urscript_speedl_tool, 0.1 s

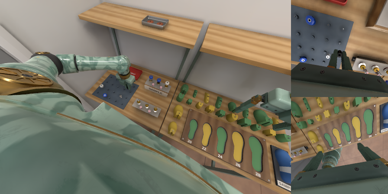R 402 338 113, 0 100 0, 84 0 -54, 110. L -122 552 407, 0 100 1, 90 0 -44, 14. Base. Head 32 59. Camera 630, 0 86 51, 100 0 0

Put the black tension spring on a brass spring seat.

speedl(in_tool([0.000, 0.000, 0.000, 0.00, 0.00, 0.00]), a=5) # right
rq_move(0) # right
speedl(in_tool([-0.068, 0.223, -0.039, 0.00, 0.00, 0.00]), a=5) # left
rq_move(235) # left
set_base([0.000, 0.000, 0.00])
set_head([0.00, 0.00])
